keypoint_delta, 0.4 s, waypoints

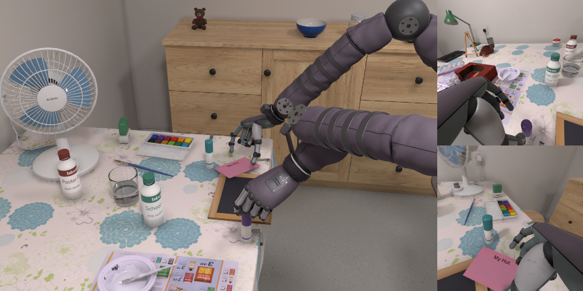R 57 738 1166, -35 88 -33, -62 5 78, 57, tips 16 -8 139, 15 92 140, 7 35 80, -9 33 70, -22 31 62. L 61 656 809, -24 90 36, 83 0 55, 27, tips 15 -12 140, 15 -72 141, 7 -35 80, -9 -32 70, -22 -32 62. Camera 785, -1 52 86, 100 2 0

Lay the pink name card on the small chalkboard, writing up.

R503536505495500505502499499t500500500m500500499r500500500l500500500 L500500500496500498504500503t500500500i500500500m500500500r500500500
